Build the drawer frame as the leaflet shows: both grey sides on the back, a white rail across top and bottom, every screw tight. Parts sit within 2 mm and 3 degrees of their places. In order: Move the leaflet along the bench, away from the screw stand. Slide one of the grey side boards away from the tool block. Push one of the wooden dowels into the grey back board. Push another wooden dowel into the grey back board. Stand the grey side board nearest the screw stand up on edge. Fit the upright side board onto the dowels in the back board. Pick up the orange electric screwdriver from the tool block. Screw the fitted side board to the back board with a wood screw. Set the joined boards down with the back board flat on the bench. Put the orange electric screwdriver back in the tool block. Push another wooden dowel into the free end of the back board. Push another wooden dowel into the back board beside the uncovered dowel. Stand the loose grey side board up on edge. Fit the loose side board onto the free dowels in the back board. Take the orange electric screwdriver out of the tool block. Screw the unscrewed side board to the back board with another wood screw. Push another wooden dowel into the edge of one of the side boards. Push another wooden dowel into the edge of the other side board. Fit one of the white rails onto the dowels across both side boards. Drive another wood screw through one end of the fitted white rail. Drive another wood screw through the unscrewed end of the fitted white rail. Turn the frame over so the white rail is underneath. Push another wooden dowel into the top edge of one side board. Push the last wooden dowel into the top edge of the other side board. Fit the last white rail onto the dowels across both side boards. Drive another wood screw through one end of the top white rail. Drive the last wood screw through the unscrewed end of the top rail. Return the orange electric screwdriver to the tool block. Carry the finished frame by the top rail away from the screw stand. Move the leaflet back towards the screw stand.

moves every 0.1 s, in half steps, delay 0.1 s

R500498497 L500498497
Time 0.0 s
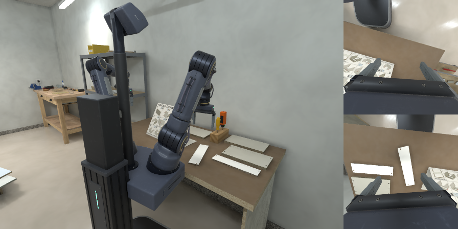C516 R549591501500600500415500553110e533502430 L412576582500600500415500553110e394502507

R499494499 L500494497
R499482499e500484500 L499482499e500484500
R499466499e500466500 L499466499e500466500
R500452497e500454500 L499450499e500456500
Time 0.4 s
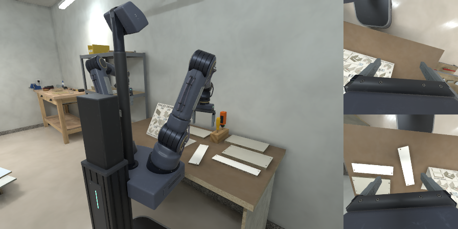C516 R549589501500600500415500553110e533501430 L412574582500600500415500553110e394501507

R500448497e499456499 L500446497e500456500
R499450499e499458499 L500450497e500458500
R499454499e500458500 L500456497e500458500
R500458497e501458501 L499460499e500458500
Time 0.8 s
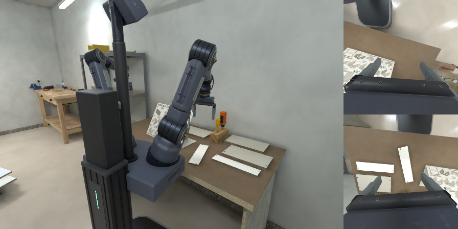C516 R549578501500600500415500553110e533491430 L412563582500600500415500553110e394492507

R500458497e501458501 L499458499e500456500
R500458497e501458501 L500458497e500458500
R499464499e501458504 L500462497e501458501
R500478497e503466506 L499478499e500466503
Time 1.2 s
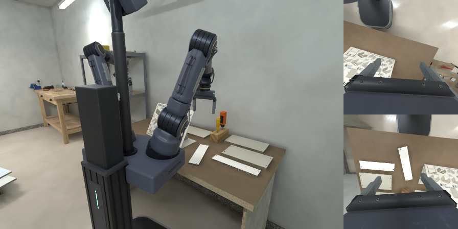C516 R549569501500600500415500553110e533482430 L412555582500600500415500553110e394483507

hold
L500498497
R499500499
hold
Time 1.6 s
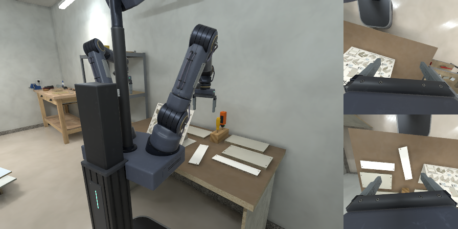C516 R549568501500600500415500553110e533478431 L412553582500600500415500553110e394479508

hold
R527496505503512497500
R558494511504526496500
R590492518507542496500
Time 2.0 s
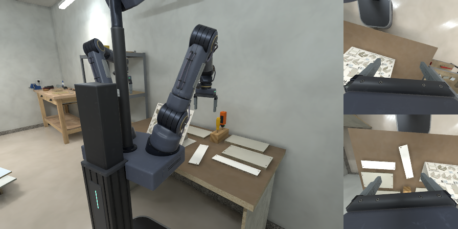C516 R553567502501600501418500558110e533478431 L412553582500600500415500553110e394479507

R616488524510552493500
R626488526511556492500
R618488524513554493500
R590490518510542496500
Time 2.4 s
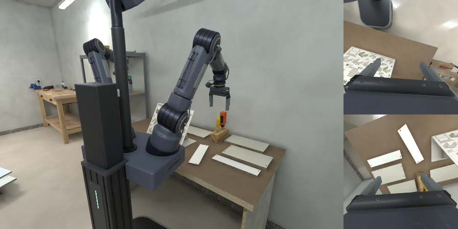C516 R577566507507600506445498583110e538480437 L412553582500600500415500553110e394479507

R561492511507528496500
R530496505503516497500
hold
R499498499501500499500
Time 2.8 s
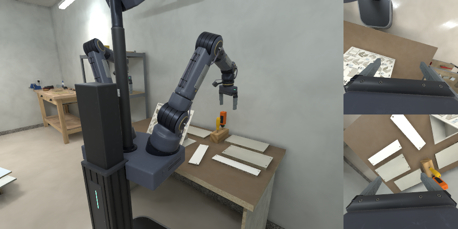C516 R588565510510599509461496592110e541482442 L412553582500600500415500553110e394479507

hold
hold
hold
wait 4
B502502499
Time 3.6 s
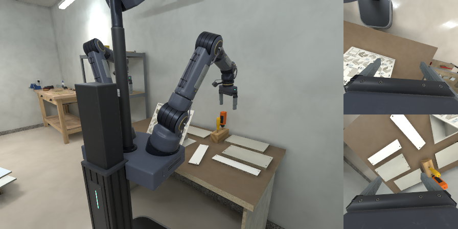C516 R588565510510599509461495592110e541482442 L412553582500600500415500553110e394479507

B507509496
R499498499 B515519492
B522528488
B529536484
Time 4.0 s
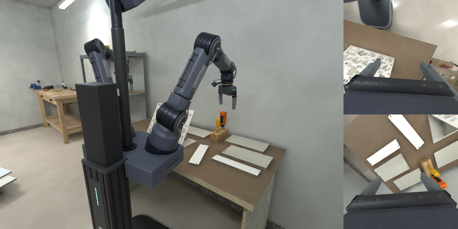C516 R587564513510599509462495593110e539482445 L412552588500600500416500554110e393479513

B534542481
B539547478
B542551477
B543553476
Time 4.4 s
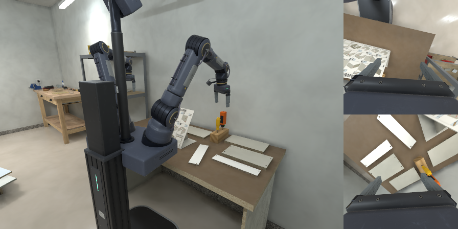C516 R583564528511599509468495595110e532482461 L413553613500600500419500559110e390479536

B541551477
B538547478
B534542481
B529536484
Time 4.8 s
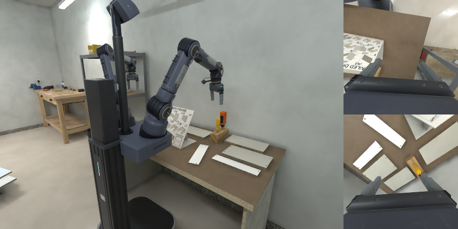C516 R579564545511599508474496596110e524482482 L415553641500600500423500564110e387479567

B523529487
B515519492
B507509496
hold
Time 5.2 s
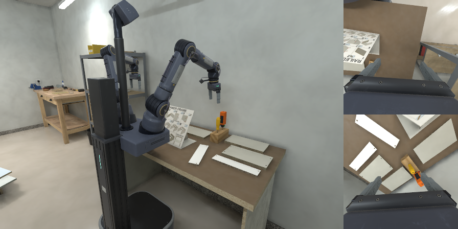C516 R578564554512599507477496597110e520482494 L417553656500600499425500566110e386479584

hold
hold
hold
hold
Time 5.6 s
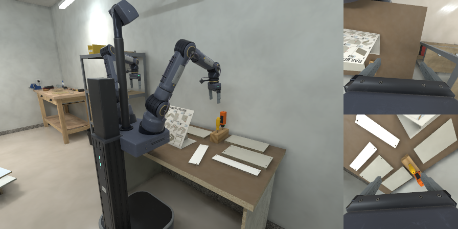C516 R578564553512599507477495597110e520482495 L417553655500600500425500566110e386479585

R498498499
hold
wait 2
L522506486496512502460
L548514471494526505460
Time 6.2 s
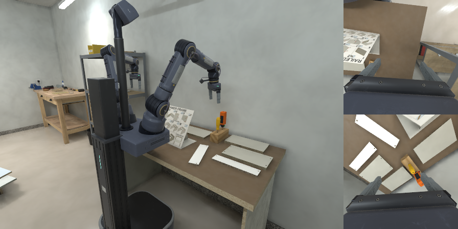C516 R578564554512599507477495597110e520482495 L417553655500600500425500566110e386479585

L578522453490540507460
L597526441487550508500
L608530435484556508460
L608532435483556507466
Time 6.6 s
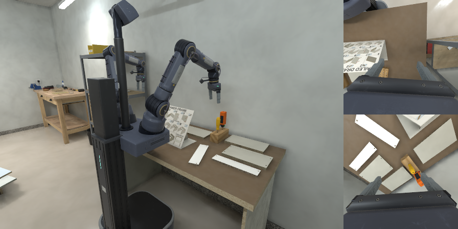C516 R578564554512599507477495597110e520482495 L432557647494600494445502584084e390480590

L611532435481556506500
L607530437479554505500
L610530436478556504500
L607530437477554501500
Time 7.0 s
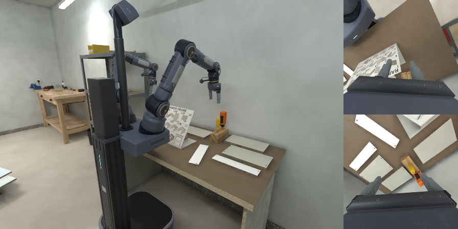C516 R578564554512599507477495597110e520482495 L456564634484597484483513598050e403484601

L610530434476554500500
L608530435474554498500
L607530437472552497500
L606530438474550496500
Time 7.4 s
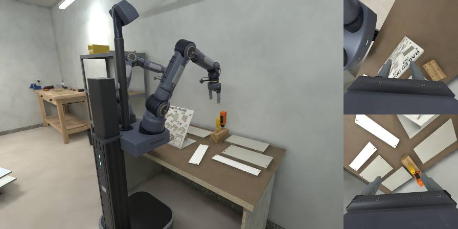C516 R578564553512599507477495597110e520482495 L480571621475594475522531593050e423493611

L606530439472550494500
L597526444474546496500
L574520455479536495500
L551514467485524497500
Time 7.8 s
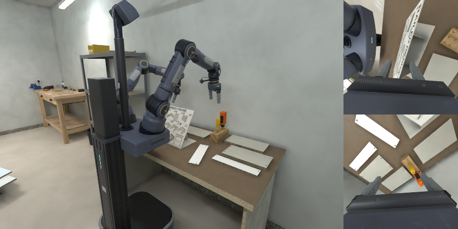C516 R578564553512599507477495597110e520482495 L502577609467588467553547571050e446507614

L523506485494512498500
hold
hold
hold
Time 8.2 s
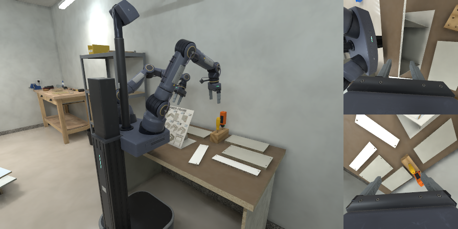C516 R578564553512599507477495597110e520482495 L509579604464587465562550561050e454513613

hold
hold
L496496499
hold
L496498499
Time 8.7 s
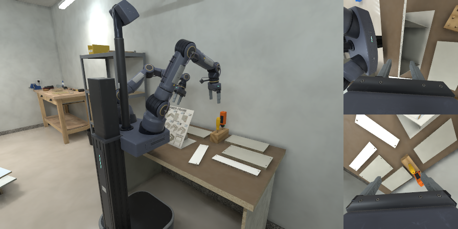C516 R578564553512599507477495597110e520482495 L509579604464587465561550561050e454513613

hold
hold
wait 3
L490518490498500499500
L483538483498498499486
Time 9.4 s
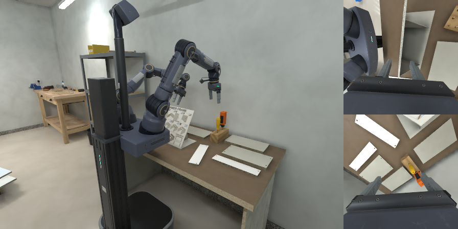C516 R578564553512599507477495597110e520482495 L509579604464587465561550561050e454513613

L476548478
L477548481
L478544482e492510514
L482536484
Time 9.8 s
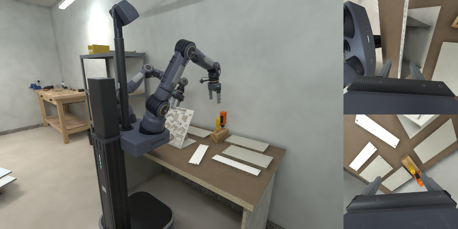C516 R578564553512599507477495597110e520482495 L505589600465587464561550561043e451513615

L488520489
hold
hold
L498498499500500500464
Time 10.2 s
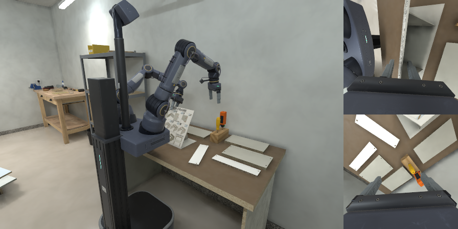C516 R578564553512599507477495597110e520482495 L503593598465587464561550561036e451514617

hold
L497500500
hold
hold
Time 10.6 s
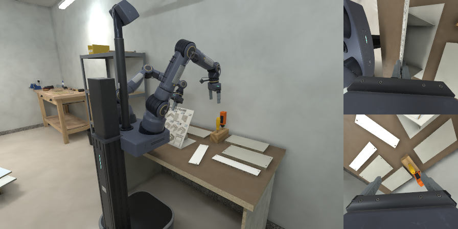C516 R578564553512599507477495597110e520482495 L503593598465587464561550561002e451514616

hold
L498472499
L494442501
L485424507498496499500
L472422519498488499500
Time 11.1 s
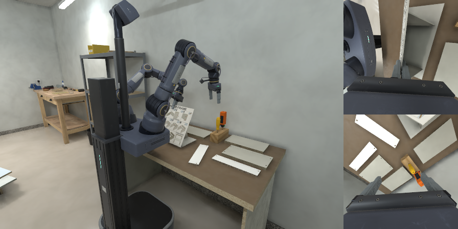C516 R578564553511599507477495597110e520482495 L503588599465587465561550562002e449511616

L445444542500476500500
L422468560500466500500
L407484571499460502500
L406490572499460502500
